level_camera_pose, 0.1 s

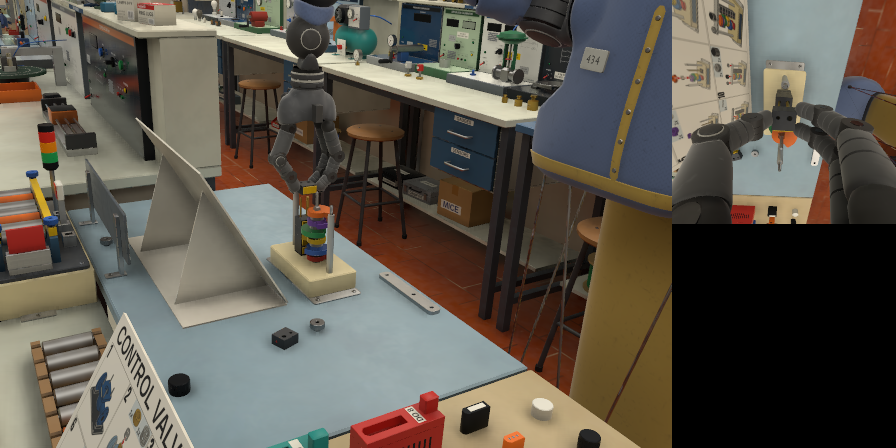R -45 379 1182, 0 100 0, 87 0 49, 26, tips 0 -25 176, 15 24 178, -15 24 177. Base. Camera 567, 1 37 93, 100 -3 0
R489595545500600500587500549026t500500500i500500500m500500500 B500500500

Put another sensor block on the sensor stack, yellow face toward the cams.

R489597545500600500588500548011t500517494i500485495m500486495
